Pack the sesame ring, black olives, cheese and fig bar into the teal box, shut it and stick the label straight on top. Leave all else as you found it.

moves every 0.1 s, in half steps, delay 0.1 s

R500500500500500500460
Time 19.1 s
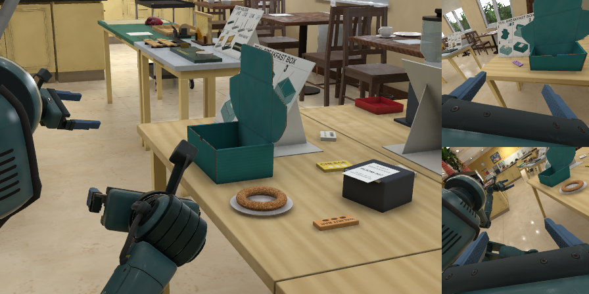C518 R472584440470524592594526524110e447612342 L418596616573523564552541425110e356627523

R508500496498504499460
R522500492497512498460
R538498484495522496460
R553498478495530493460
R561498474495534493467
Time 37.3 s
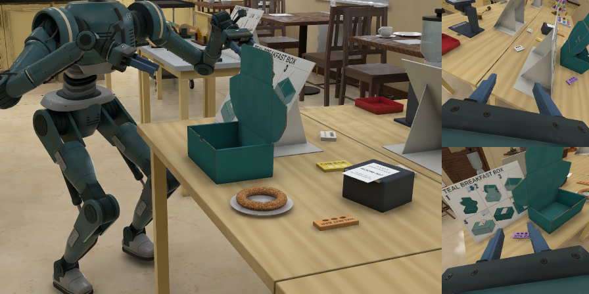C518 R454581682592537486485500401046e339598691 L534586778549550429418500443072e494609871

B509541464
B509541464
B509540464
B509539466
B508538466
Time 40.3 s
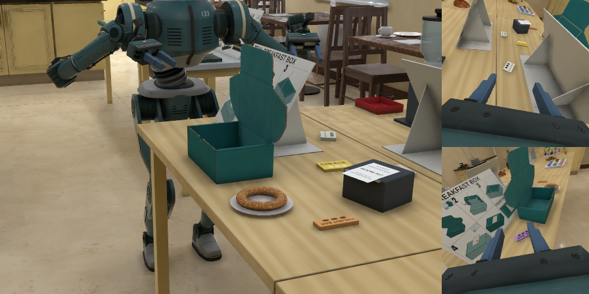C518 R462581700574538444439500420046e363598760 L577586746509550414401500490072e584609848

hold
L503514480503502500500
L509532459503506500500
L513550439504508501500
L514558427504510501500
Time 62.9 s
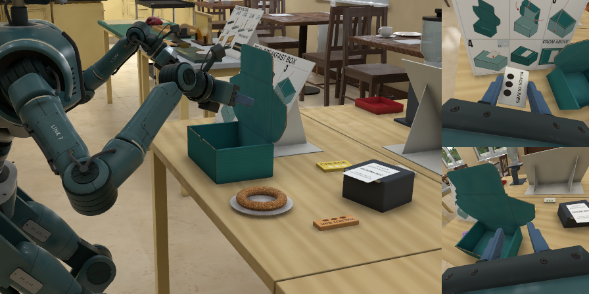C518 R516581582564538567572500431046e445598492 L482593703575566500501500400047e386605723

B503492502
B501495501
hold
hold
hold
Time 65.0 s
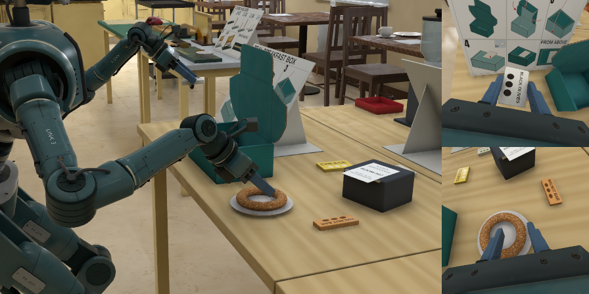C518 R528624548567570525535500406046e436601485 L482593701575566501501499400047e386605721

hold
hold
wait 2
R513516500
R523532500499500502500
R520538503
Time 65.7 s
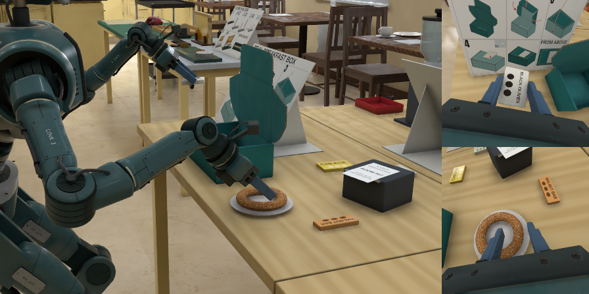C518 R529626548567570525535500406046e437602486 L482593701575566501501500400047e386605721

R510532503
R503522502
hold
hold
R498498499500500500495
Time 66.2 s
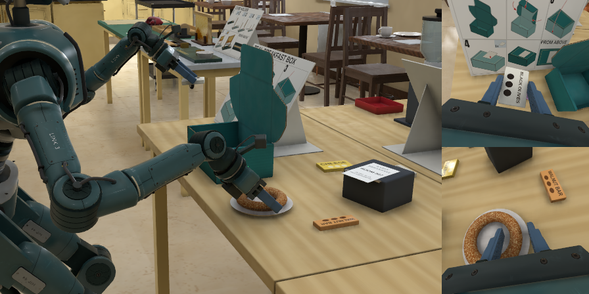C518 R532632548566571524535500406046e437605488 L482593701575566501501500400047e386605721

hold
hold
R500500500500500500495
hold
R500500500500500500495
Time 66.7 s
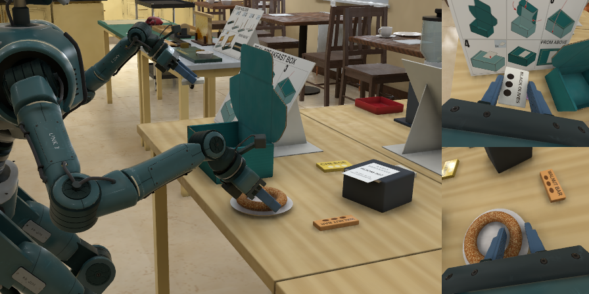C518 R531632548566571524535500406036e437605488 L482593701575566501501499400047e386605721

hold
R500500500500500500495
hold
R500500500500500500495
hold
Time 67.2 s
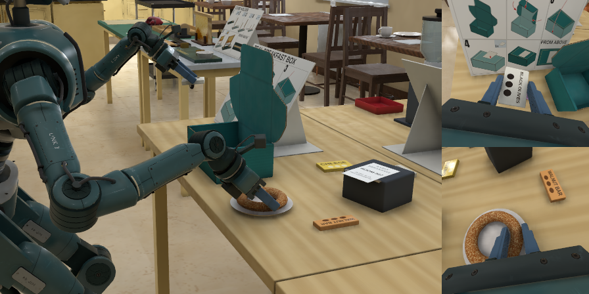C518 R531632548566571524535500406023e437605488 L482593701575566501501499400047e386605721

R500500500500500500495
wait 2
R500498500500500500505
R500482500
R500462500
R501444498
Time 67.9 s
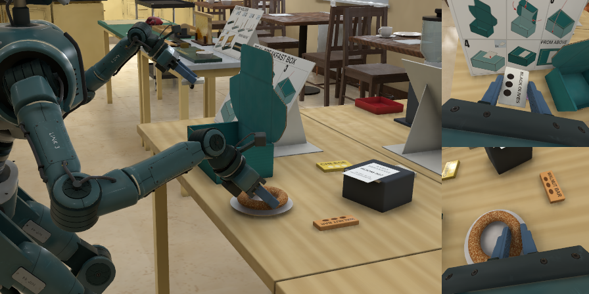C518 R531628548566571524535500406021e438603487 L482593701575566501501500400047e386605721

R500442500
R502448501500500500505
R500462500
R500478500
hold
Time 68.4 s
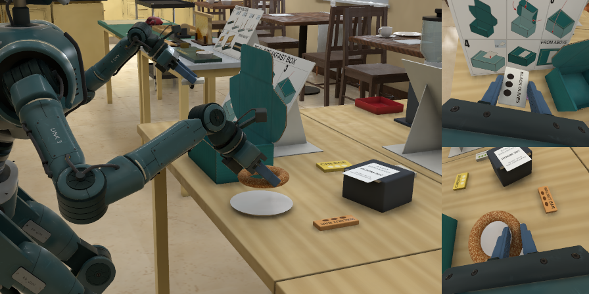C518 R531617548566571524534500406021e441600487 L482593701575566501501500400047e386605721

hold
hold
R492482517499500502500
R481464536499500504500
R472444555497500508500
R468436564496500512500
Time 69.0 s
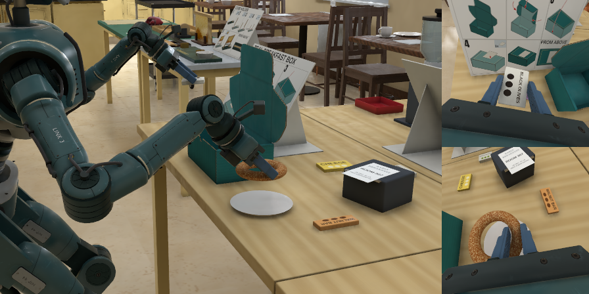C518 R529612553565572524534500406021e446600491 L482593701575566501501500400047e386605721

R466432572496500512500
R465438580496500512500
R466452588496500512500
R468466595494500513500e571476581
R471482602494498513500e564458574
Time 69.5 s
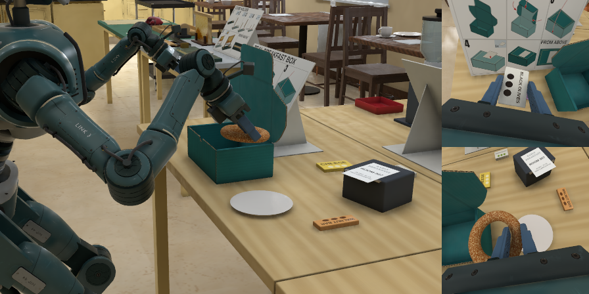C518 R520597573557580521534500406021e465597510 L482593701575566501501500400047e387605721

R474492604496498512500e556444565
R477500604497500513500e550438565
R478504605497500513500e545438569
R478504605499500512500e536450580
R477504604497500510500e529458586
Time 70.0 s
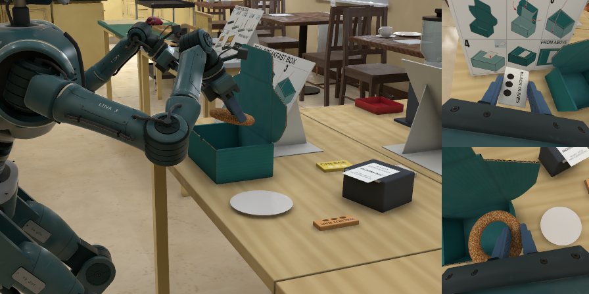C518 R514596601547587517534499406021e478582528 L482593701575566501501500400047e387605721

R479504598497500510500e521460586
R481504589497498510500
R487502568499498507500
R490500545499500504500
R495500522
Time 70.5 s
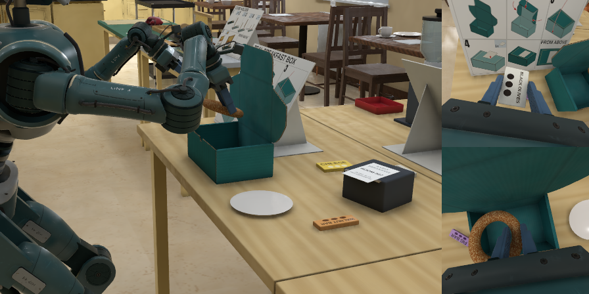C518 R509597623539591514535500406021e481575547 L482593701575566501501499400047e387605721

hold
R500500500
hold
R500504500
R507526501
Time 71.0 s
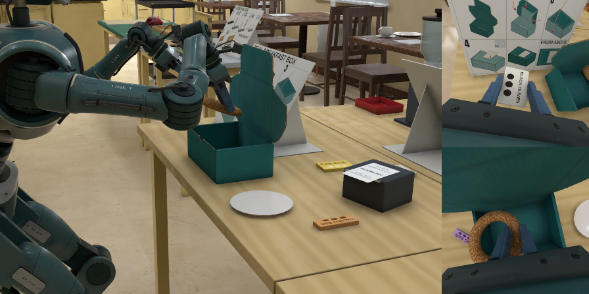C518 R509597625539591514534500406021e481575548 L482593701575566501501499400047e387605721

R513552503
R518578504502502501500
R519586505
R515580504
R509566502
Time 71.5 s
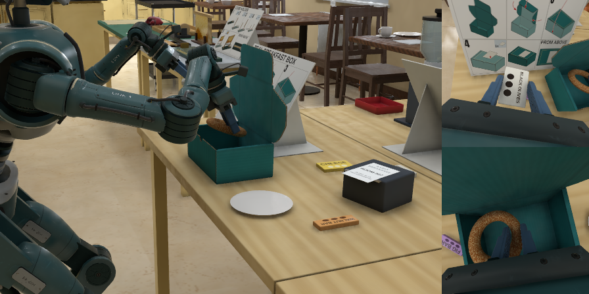C518 R513616626539591514533500406021e479584547 L482593701575566501501499400047e387605721

R502560501
R500556500
R500550500
R500542500
R500534500
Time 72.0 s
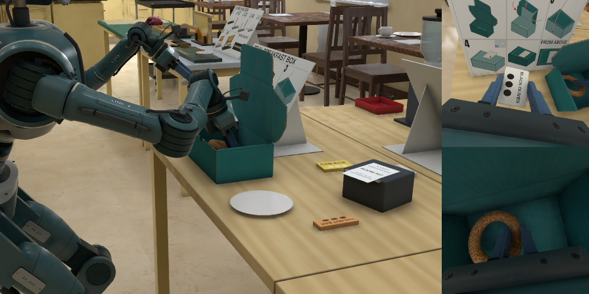C518 R513630626539591514534500406021e477591546 L482593701575566501501500400047e387605721

R500530500500500500513
R500520500
hold
hold
hold
hold
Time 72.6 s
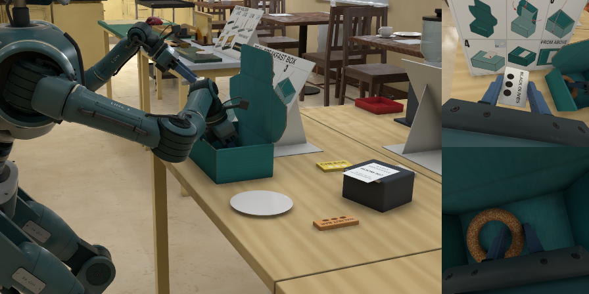C518 R513634626539591514534500406034e477592546 L482593701575566501501499400047e387605721

R500470500 L507502478500508500504
R501436498 L517506450502518501500
R501406498 L527510424502528501500
R501396496500500500506 L532512408502536501500
R495398478501496498500 L535512398502540501500
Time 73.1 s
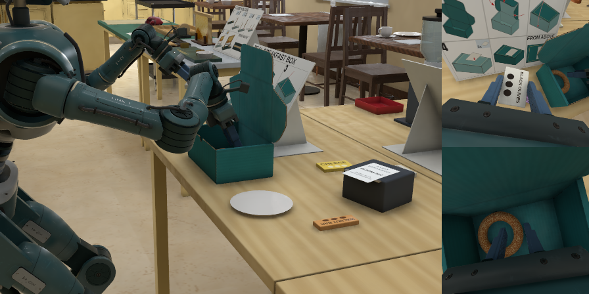C518 R513617626539591514534500406038e479585546 L487595687574567488483500401047e394606719

R490416451502492497500 L535512395502540501500e563514466
R486446420505486494500 L535512395502540501500e565514460
R481474401507482491500 L533512396502540501500
R476490392507480491500 L533512396502540501500
R477492390507480491500 L532512395502540501500
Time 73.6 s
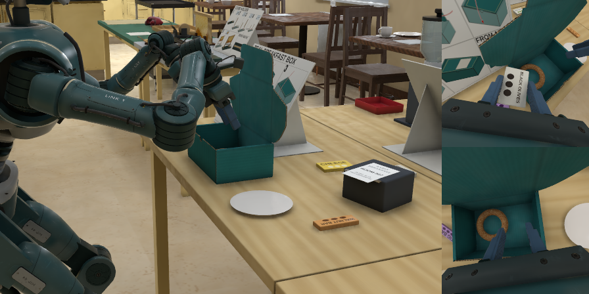C518 R508603603543587525547502412040e477581523 L498599657562569461446501416047e411608709

R477492390509480492500 L532512395500540503500
R477492390509480492500 L532512398500538503500
R476492392509480492500 L532512398502540501500e562496442
R476492392507480491500 L531514400502540501500
R477490390507480491500 L529514398502538501500
